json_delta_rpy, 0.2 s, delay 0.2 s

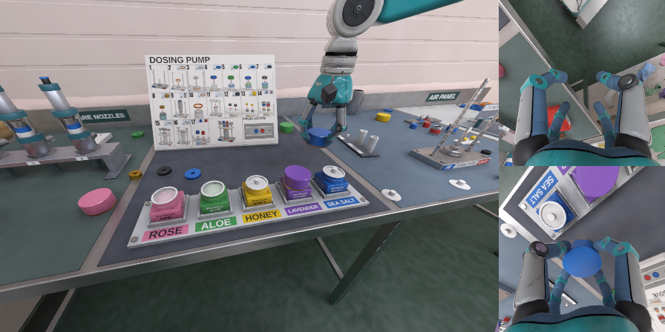R 396 -362 112, 1 0 -100, 99 -16 1, 49, tips 0 -30 123, 31 0 123, 0 32 123, -31 0 123. L 334 291 137, 1 0 -100, -100 1 -1, 59, tips 0 36 123, 36 0 123, 0 -36 123, -36 0 123. Base. Head -29 34. Camera 154 -42 273, 72 -39 -57, -48 -88 0

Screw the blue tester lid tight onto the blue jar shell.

{"right": {"position": {"x": -23.9, "y": 3.5, "z": 2.1}, "rotation": {"roll": -0.3, "pitch": 0.0, "yaw": 17.8}, "grip": 0.27}}
